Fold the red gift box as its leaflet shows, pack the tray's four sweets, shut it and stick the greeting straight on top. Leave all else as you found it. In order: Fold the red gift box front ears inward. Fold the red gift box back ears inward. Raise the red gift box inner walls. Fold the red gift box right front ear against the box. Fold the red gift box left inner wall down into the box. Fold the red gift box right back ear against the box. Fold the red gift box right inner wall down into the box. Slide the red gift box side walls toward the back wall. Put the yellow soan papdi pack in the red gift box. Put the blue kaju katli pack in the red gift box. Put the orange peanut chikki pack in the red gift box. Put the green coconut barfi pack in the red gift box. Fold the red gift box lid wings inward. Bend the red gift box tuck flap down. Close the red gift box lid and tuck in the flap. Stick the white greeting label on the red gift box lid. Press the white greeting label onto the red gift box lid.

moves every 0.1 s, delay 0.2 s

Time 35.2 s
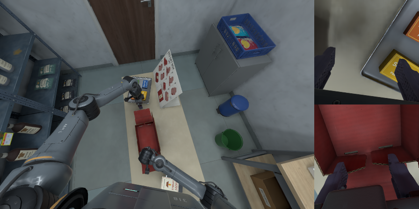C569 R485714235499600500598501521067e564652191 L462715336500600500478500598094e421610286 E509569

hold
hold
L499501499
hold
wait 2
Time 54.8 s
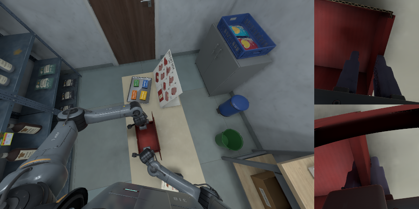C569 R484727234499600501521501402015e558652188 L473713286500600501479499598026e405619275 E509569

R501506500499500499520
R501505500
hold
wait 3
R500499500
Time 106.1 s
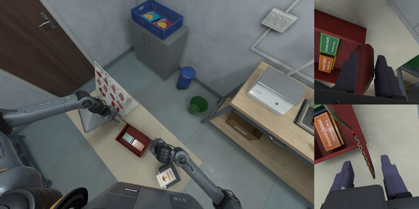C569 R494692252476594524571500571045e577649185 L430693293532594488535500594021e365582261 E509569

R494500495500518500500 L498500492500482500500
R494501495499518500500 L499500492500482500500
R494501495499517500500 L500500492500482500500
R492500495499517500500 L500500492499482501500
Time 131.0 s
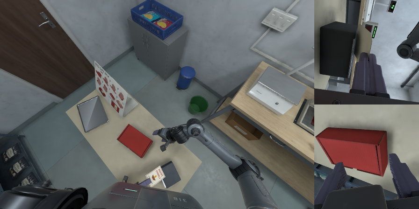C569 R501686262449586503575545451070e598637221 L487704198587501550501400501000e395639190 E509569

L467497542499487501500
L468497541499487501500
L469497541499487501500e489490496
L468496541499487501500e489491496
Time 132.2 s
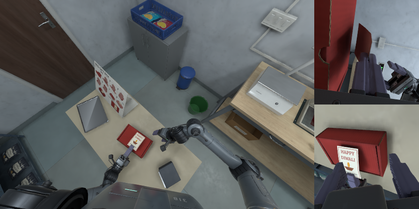C569 R502686263449586503575545451070e597637221 L457702248555505583503400504000e383632192 E509569

L500500500
L500504499499500501500
L500509498498500501500
L500511498496500503500
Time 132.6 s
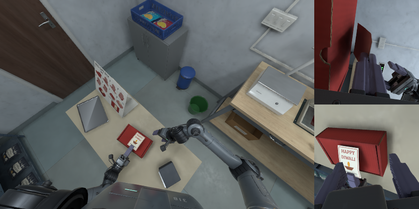C569 R501686262449586503575545451070e598637221 L456703248555505583503400504000e383632193 E509569

L499511498493500505500
L498511498491500506500
L498510498490500506500
L500506498493500504500
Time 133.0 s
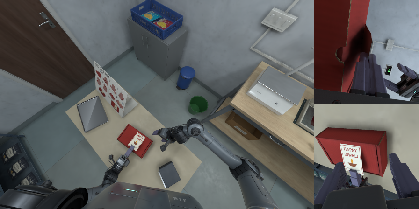C569 R501686262449586503575545451070e597637221 L456707247555515582508401512000e382631193 E509569

L500502499497500502510
L500500500500500501509
hold
hold
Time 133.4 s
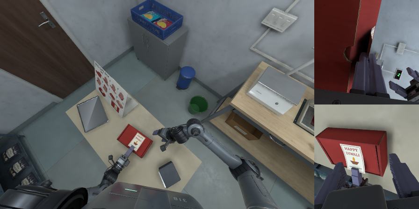C569 R501686262449586503575545451070e597637221 L456710246554525581514403521000e379629195 E509569

L499500499
L497498496
L494496491
L490496486498500501500
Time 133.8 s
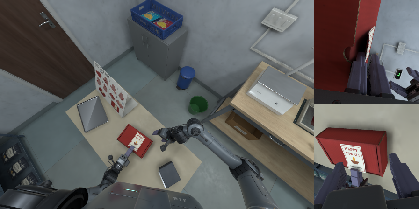C569 R502686262449586503575545451070e597637221 L456709246554524581514403520008e379629195 E509569

L490495485496500502492
L500493500492500505500
L512492517488500508500
L517492527487500509500
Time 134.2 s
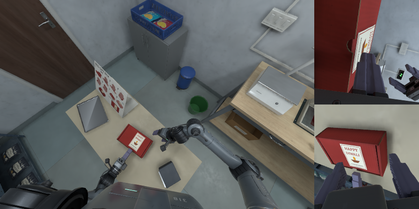C569 R501686262449586502575545451070e598637221 L452707241553530580516404525000e376625194 E509569

L518494526486500509500
L518499525486500509500
L518504527486500509500
L518507527486500509500
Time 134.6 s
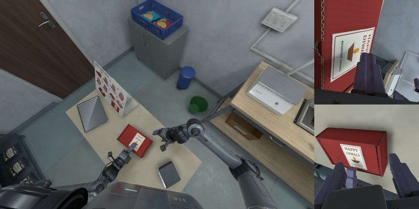C569 R501686262449586503575545451070e598637221 L459705252547552571528414543000e370621201 E509569

L516508524487500508500
L511510517492501505500
L505513509
L502512503
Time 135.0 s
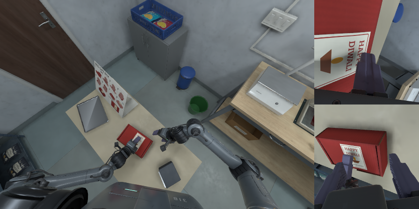C569 R502686262449586503575545451070e597637221 L467708263540570560538428558000e372625209 E509569

L500506500
L497498496
L494494491
L488497483
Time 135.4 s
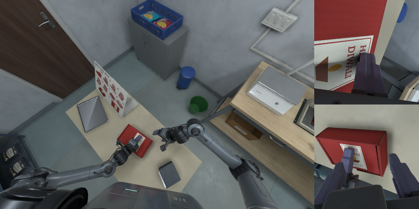C569 R501686262449586503575545451070e597637221 L468711264540570559539429558000e374627210 E509569

L485504478
L490507485
L497506494
L498498496
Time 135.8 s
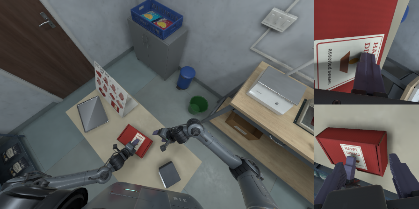C569 R501686262449586502575545451070e598637221 L463711256540571559539429559000e371623208 E509569

L494494491
L488497482
L485504478
L490508485
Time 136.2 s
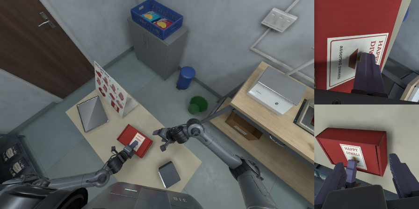C569 R501686262449586502575545451070e598637221 L461710253540570559539429559000e369622207 E509569

L497506495500499500500
L497498496
L494490491499500501540
L489477483500500500540e487483501
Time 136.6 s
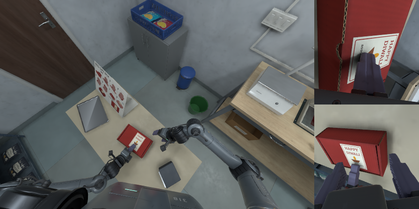C569 R501686262449586503575545451070e597637221 L457712248539570559539429559000e368620204 E509569

L485468478500500500540
L483465476500500500540
L485466477500500500540
L491479486501500500540
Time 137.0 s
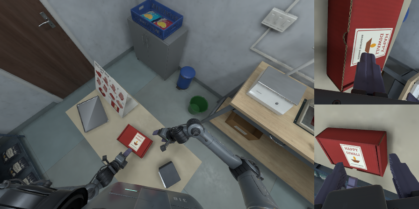C569 R501686262449586502575545451070e598637221 L452701240539571559539430559001e363612204 E509569

L497493496501500500537
hold
hold
L500500500
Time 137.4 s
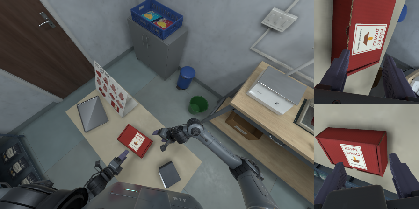C569 R502686262449586502575545451070e597637221 L448693235539571559539429559059e359605204 E509569

hold
hold
hold
hold
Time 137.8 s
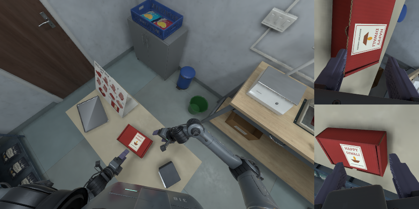C569 R501686262449586503575545451070e598637221 L448693235539570559539429559060e359605204 E509569

hold
hold
hold
hold
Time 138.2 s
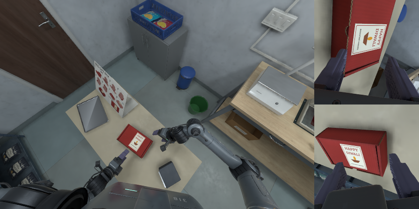C569 R501686262449586503575545451070e598637221 L448693235539571559539429559060e359605204 E509569

done
